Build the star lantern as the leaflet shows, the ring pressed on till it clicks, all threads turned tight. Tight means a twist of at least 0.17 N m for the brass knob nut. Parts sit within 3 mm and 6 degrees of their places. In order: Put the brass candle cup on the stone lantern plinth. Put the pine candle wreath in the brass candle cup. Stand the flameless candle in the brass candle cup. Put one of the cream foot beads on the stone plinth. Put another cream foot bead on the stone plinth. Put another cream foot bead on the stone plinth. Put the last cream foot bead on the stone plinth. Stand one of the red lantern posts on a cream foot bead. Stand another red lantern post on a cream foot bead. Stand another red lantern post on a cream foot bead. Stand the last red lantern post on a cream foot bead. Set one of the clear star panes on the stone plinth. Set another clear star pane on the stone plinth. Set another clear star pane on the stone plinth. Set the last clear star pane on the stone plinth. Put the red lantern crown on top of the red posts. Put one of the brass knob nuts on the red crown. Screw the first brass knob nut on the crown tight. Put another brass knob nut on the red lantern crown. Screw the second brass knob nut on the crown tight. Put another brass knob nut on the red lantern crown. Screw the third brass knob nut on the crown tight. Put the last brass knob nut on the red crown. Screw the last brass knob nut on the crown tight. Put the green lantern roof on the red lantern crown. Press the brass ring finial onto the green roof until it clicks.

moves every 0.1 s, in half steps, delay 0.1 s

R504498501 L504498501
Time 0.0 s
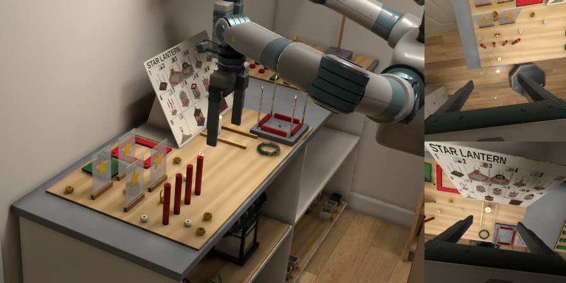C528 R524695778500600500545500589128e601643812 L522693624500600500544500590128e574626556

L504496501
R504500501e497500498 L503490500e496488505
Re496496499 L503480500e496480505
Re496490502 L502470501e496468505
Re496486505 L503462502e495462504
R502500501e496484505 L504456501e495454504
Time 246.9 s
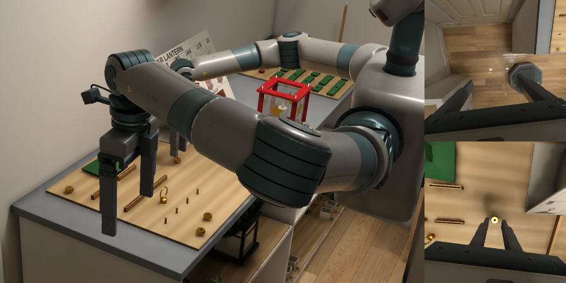C528 R493759712501600500552499585036e574672725 L477673501500600500537500593128e534605437

R503532500
hold
hold
hold
R502500501499500502484
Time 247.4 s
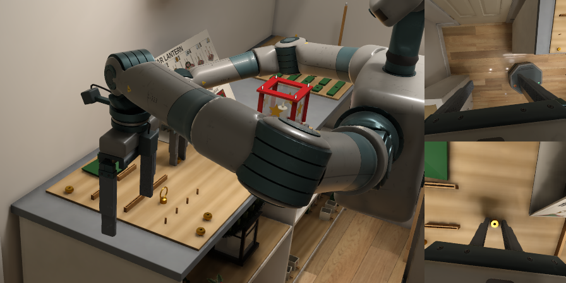C528 R493765712500600501552499585036e574674724 L477673501500600500537500593128e534605437

hold
hold
R503498500500500500500
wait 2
R513472510
R527446524
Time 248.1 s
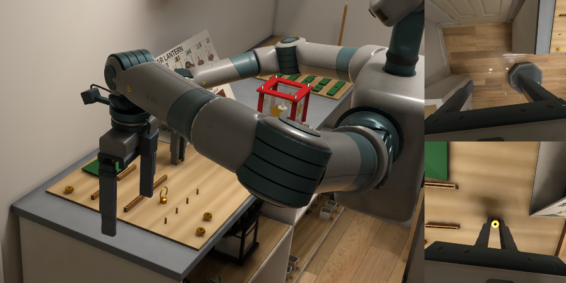C528 R493764712500600500552500585022e574674725 L477673501500600500537500593128e534605437

R553420549
R577408567e576446549
R595404584e598440553
R602406590
R606408592
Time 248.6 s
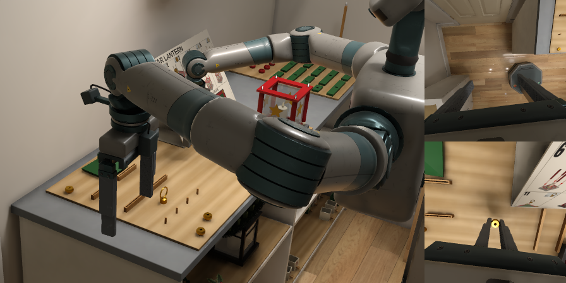C528 R505748723500600501552500585022e591663735 L477673501500600500537500593128e534605437

R606408592500498500500
R606408592
R606408592
R606408592
R606408592
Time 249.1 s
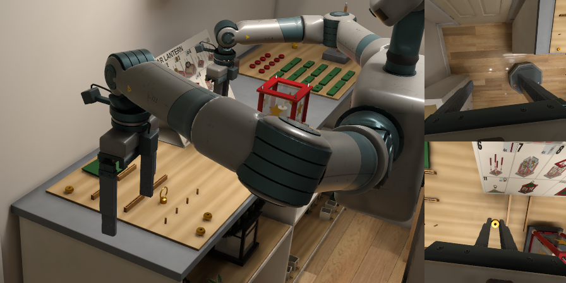C528 R527730742499600501551500586022e614654741 L477673501500600500537500593128e534605437

R606408592
R603408593
R604410591
R601414589
R586436575501498498500
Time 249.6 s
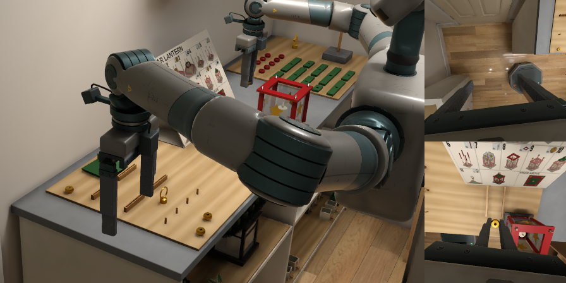C528 R548711762499600500551500586022e633649741 L477673501500600500537500593128e534605437

R569462558
R541490535
R521506516
R506514505
R501516498
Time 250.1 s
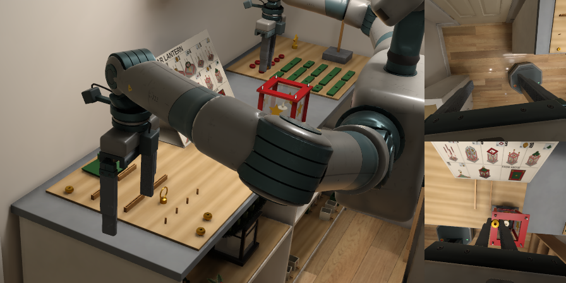C528 R559706772500600501551500586022e638648741 L477673501500600500537500593128e534605437

R501510498
hold
hold
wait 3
R501498496
hold
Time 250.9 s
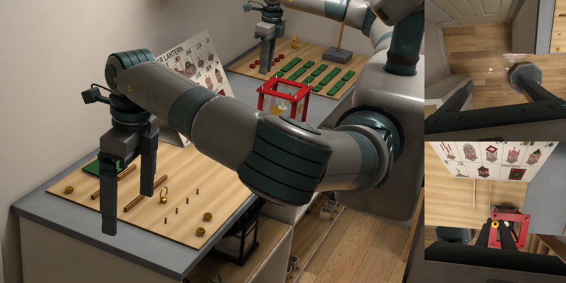C528 R559708772500600501551499586022e638648741 L477673501500600500537500593128e534605437

hold
hold
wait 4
R501512498
R501526498
R501538498
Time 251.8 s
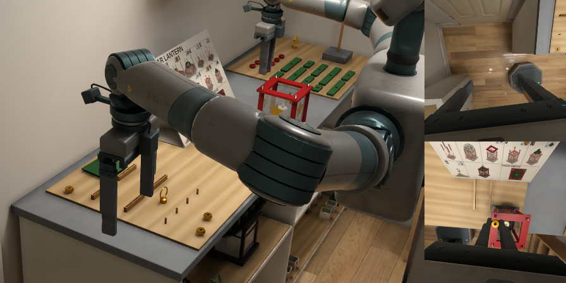C528 R559709771500600501551499586022e638649741 L477673501500600500537500593128e534605437

R500540500
R500536500
R501530498
R501520498
R501512498
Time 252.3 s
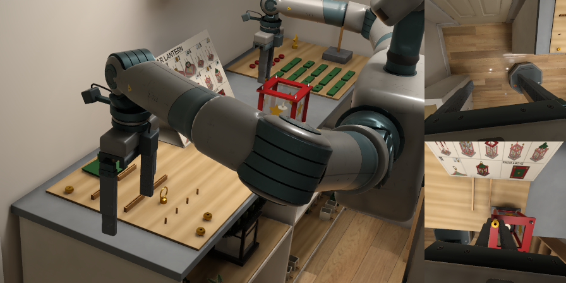C528 R558717772500600501551499586022e638650741 L477673501500600500537500593128e534605437

hold
hold
R501502498
R501506498
R502510497e496496502
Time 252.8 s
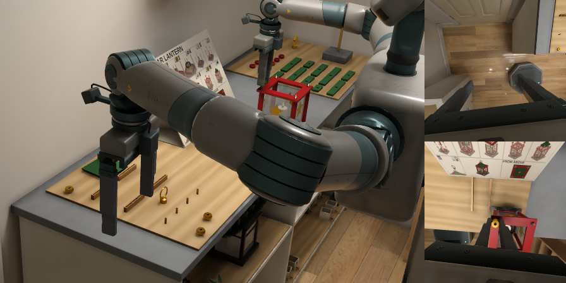C528 R558719772500600501551499586022e638651741 L477673501500600500537500593128e534605437

R502510497
R501512498499500502500
R501514498
hold
hold
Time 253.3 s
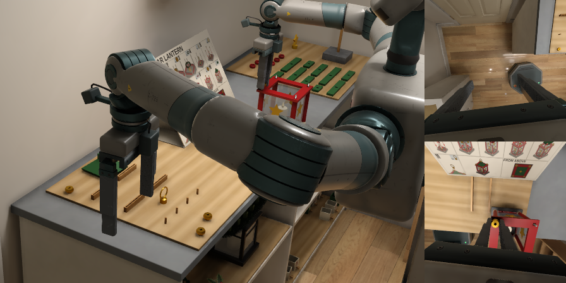C528 R558722771500600500551500586023e638650741 L477673501500600500537500593128e534605437

hold
R501500498498546499495
R501500498498592499500
R501500498498630499500
R501500498500640500500
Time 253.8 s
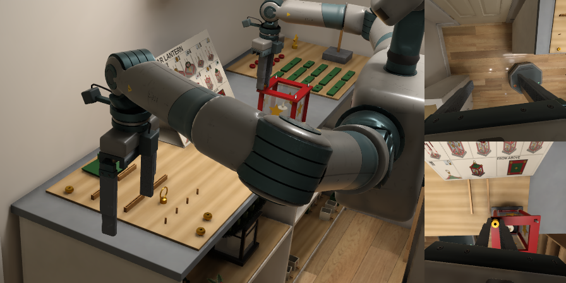C528 R558722771500600500574500568022e638651741 L477673501500600500537500593128e534605437

R501500498500644500500
R501500498500644500500
R501498498499644502500e496496502
R501498498500644500500
R501498498500644500500
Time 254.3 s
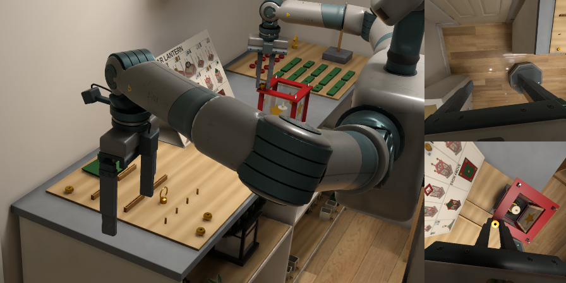C528 R558722771500600500596500473022e638650741 L477673501500600500537500593128e534605437

R500498500500644500500
R500498500502644501500
R500498500502644501500
R500498500502644501500
R500498500500646500500
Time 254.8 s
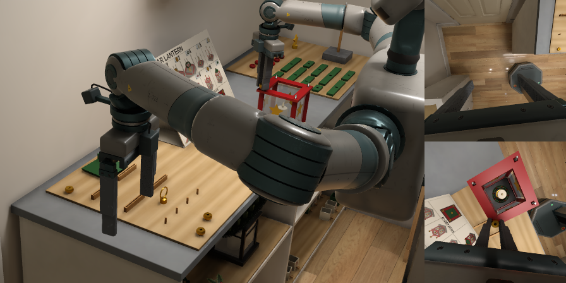C528 R558722772500600500526500403022e638651741 L477673501500600500537500593128e534605437

R500498500500646500500e496496502
R501498498500644500500
R501498498502644501500
R501498498502644501500
R501498498500644500500
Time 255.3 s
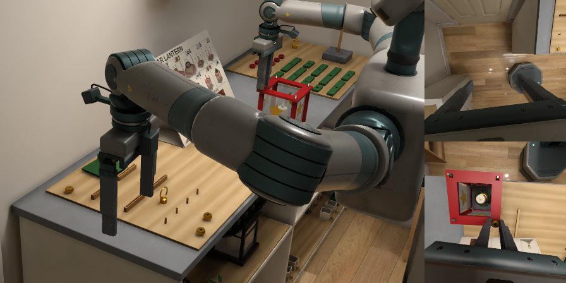C528 R558722772500600500430500428022e638651741 L477673501500600500537500593128e534605437

R501498498500644500500
R501498498500644500500
R501498498500644500500e496496502
R501498498500646500500
R501498498500646500500
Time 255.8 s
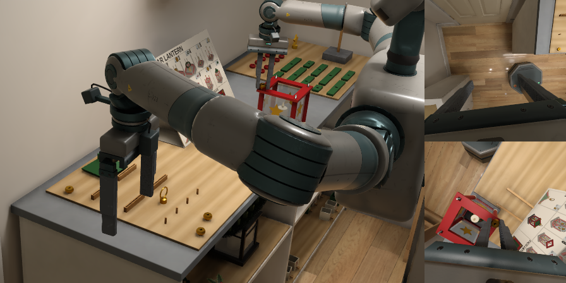C528 R558722772500600500403500522022e638651741 L477673501500600500537500593128e534605437

R501498498500644500500
R501498498500644500500
R501498498500644500500
R501498498500638500500
R501498498500598500500
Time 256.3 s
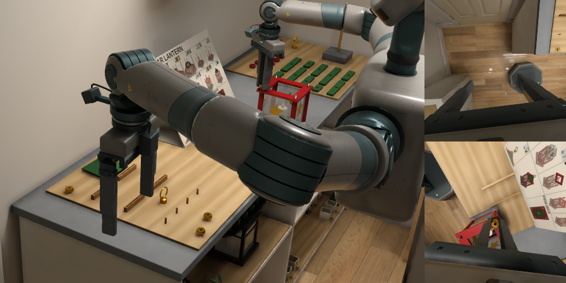C528 R558722772500600500469500595022e638651741 L477673501500600500537500593128e534605437

R501498498500554500500
hold
hold
hold
hold
